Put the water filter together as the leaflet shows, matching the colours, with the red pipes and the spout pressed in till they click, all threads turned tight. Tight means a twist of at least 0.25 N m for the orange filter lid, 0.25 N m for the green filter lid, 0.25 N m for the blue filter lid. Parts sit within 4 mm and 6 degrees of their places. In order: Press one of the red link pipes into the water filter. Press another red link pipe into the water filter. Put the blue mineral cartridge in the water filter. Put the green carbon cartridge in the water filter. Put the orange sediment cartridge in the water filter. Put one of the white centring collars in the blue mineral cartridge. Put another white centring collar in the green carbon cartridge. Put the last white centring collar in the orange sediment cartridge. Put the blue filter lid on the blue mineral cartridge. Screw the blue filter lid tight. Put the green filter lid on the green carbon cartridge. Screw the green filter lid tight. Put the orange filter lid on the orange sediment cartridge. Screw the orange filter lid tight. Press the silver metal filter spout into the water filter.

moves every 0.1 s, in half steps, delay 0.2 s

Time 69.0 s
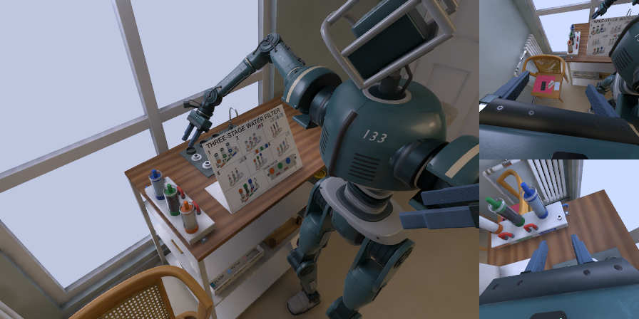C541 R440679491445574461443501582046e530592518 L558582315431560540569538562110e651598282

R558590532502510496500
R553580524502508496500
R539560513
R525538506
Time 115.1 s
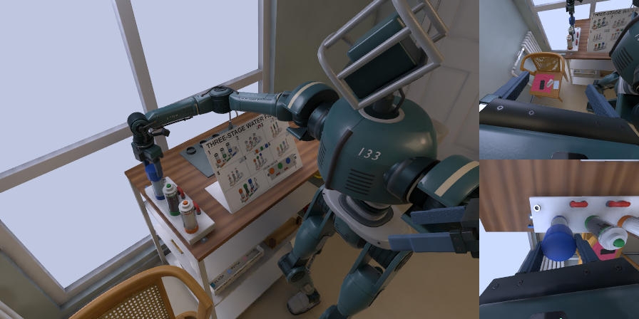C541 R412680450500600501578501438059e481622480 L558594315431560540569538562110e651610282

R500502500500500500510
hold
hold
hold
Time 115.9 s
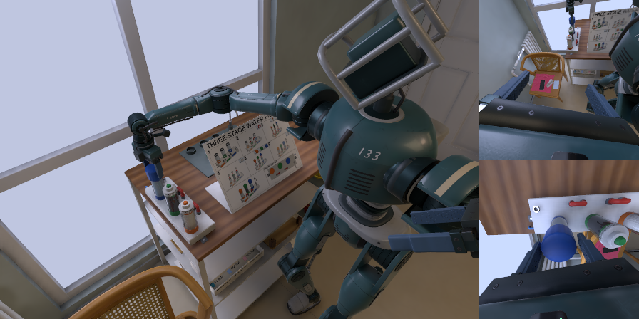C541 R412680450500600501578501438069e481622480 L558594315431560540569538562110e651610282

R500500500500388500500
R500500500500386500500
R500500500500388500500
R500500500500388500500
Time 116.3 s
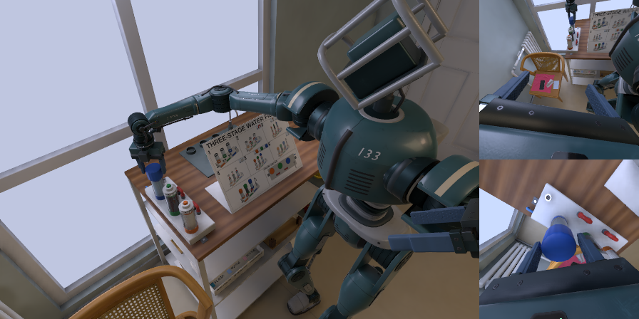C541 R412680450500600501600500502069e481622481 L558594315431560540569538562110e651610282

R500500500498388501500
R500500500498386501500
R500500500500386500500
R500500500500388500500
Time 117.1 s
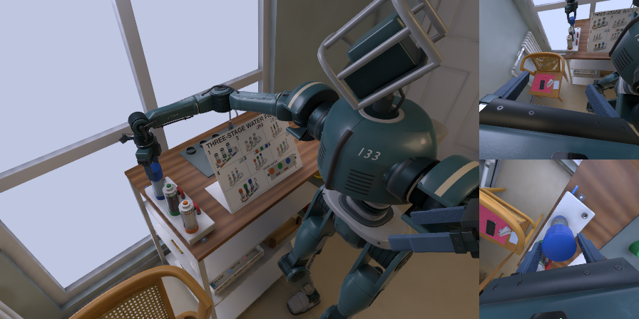C541 R412680450500600499492501600069e481622481 L558594315431560540569538562110e651610282

R500500500500388500500
R500500500500388500500
R500500500500388500500
R500500500500386500500
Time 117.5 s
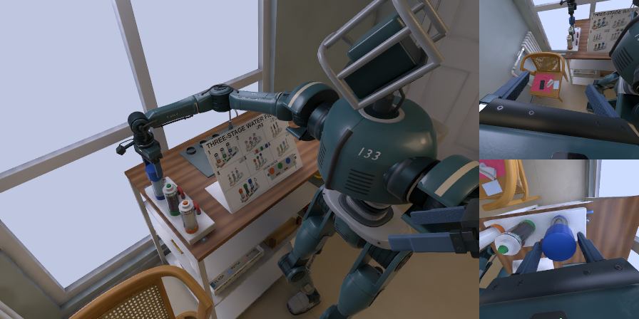C541 R412680450501600500421501562069e481621481 L558594315431560540569538562110e651610282

R500500500500386500500
R500500500500388500500
R500500500500394500486
R500500500500432500500
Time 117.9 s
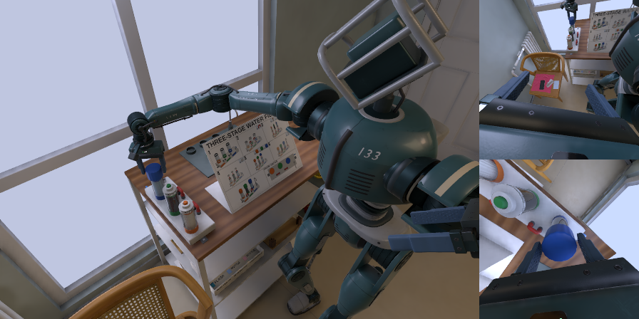C541 R412680450501600500401501486069e481621480 L558594315431560540569538562110e651610282

hold
R500500500500496500500
R500500500500508500500
R500500500500546500500
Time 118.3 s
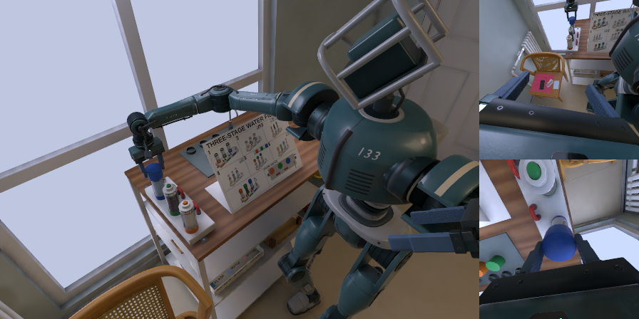C541 R412680450501600501420501440059e481621480 L558594315431560540569538562110e651610282

R500502500500586500496
R500502500500608500500e502492503
R500502500500612500500
R500502500500614500500
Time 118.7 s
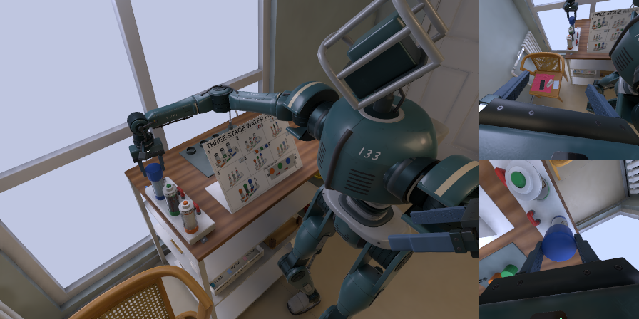C541 R412680450501600500406501467059e481621480 L558594315431560540569538562110e651610282

R501502502500614500500
R501502502500612500500
R500502500500612500500
R500502500500614500500
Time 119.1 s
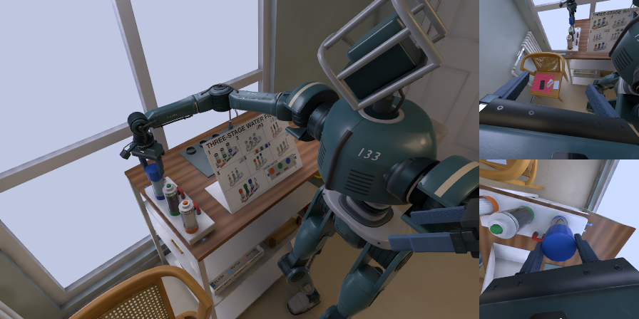C541 R412680450501600500411501546059e481621481 L558594315431560540569538562110e651611281

R500502500500612500500
R500502500500612500500
R500502500500612500500
R502502499500614500500
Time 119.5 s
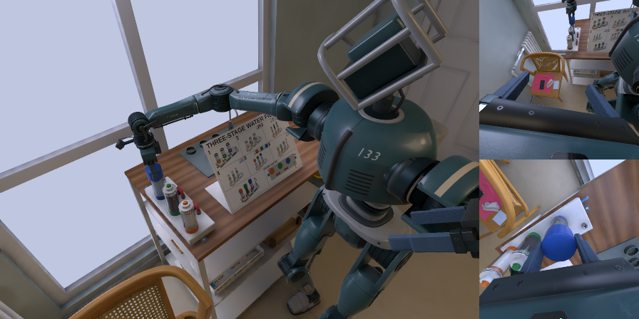C541 R412680450500600500473500596059e481621481 L558594315431560540569538562110e651611281

R502502499500612500500
R502502499500614500500
R500502500500614500500
R500502500500612500500
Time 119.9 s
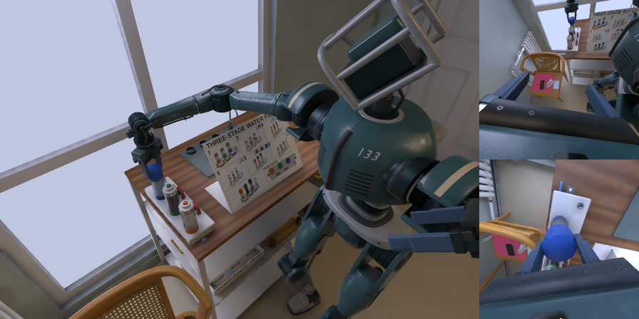C541 R412680450499600500550500586059e481622481 L558594315431560540569538562110e651611281

R500502500500614500500
R502502499500612500500e500496500
R502502499500614500500
R500502500500614500500
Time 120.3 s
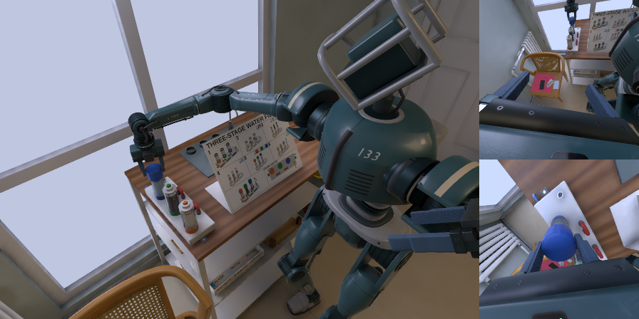C541 R412680450499600501597501522059e481622481 L558594315431560540569538562110e651611281

R500502500500606500500
R500502500500568500500
hold
R500502500500504500500
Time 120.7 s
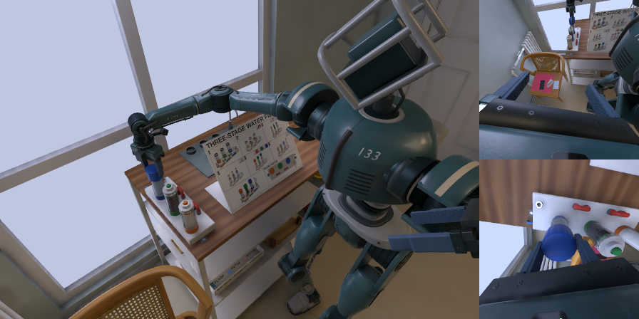C541 R412681450500600501584501445059e481622481 L558594315431560540569538562110e651610282

hold
hold
R500502500500500500510
hold
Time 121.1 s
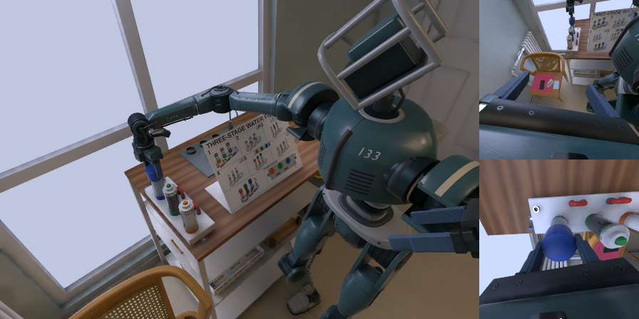C541 R412681450500600501577501436059e481622480 L558594315431560540569538562110e651610282

hold
hold
R500498500500492500500
R500498500500454500500
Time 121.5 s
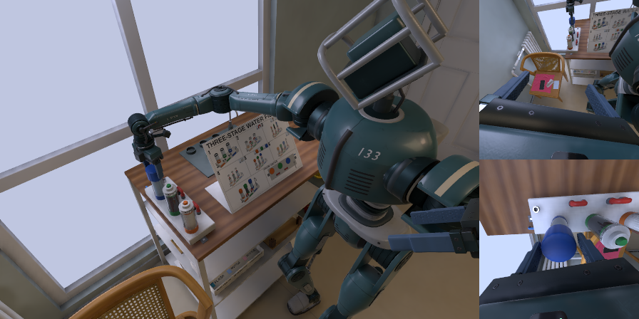C541 R412681450500600501577501436069e481622480 L558594315431560540569538562110e651610282

R500498500500414500500
R500500500500394500500
R500500500500388500500
R501500502500386500500
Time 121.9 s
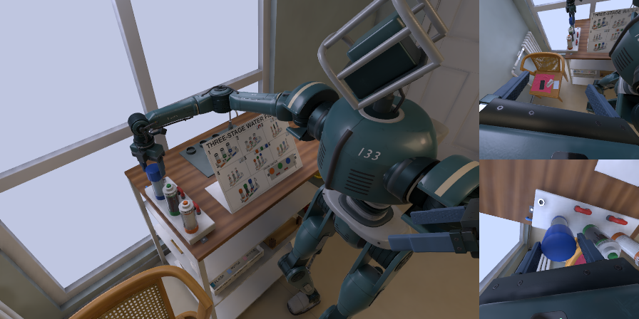C541 R412681450500600501596501472069e481622481 L558594315431560540569538562110e651610282

R501500502500388500500
R500500500500386500500
R500500500500386500500
R500500500500388500500
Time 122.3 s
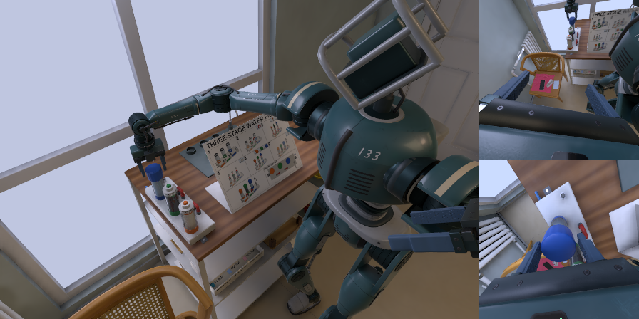C541 R412681450499600501586500551069e481622481 L558594315431560540569538562110e651610282

R500500500500390500500e501492502
R500500500500390500500
R500500500500388500500
R500500500500386500500
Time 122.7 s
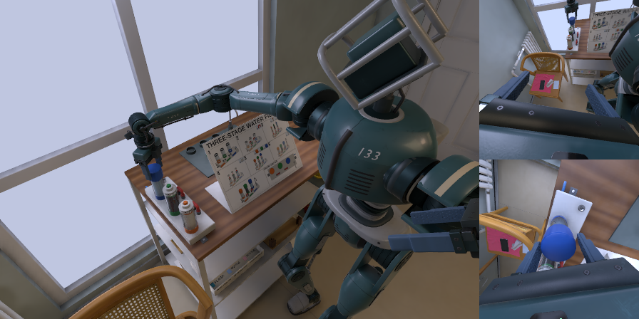C541 R412681450500600500522500598069e481622481 L558594315431560540569538562110e651610282

R500500500500386500500
R500500500500388500500
R500500500500388500500
R500500500500386500500
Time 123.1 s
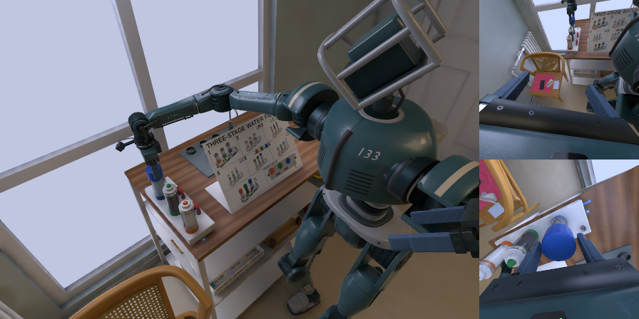C541 R412681450500600500444500583069e481621481 L558594315431560540569538562110e651611282

R500500500500388500500
R500500500500390500500
R500500500500390500500
R500500500500388500500
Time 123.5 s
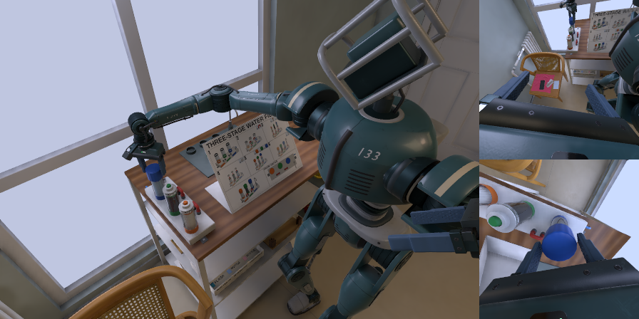C541 R412681450501600500401501516069e481621481 L558594315431560540569538562110e651611282

R500500500500396500483
R500500500500432500500
R500500500500474500500
hold
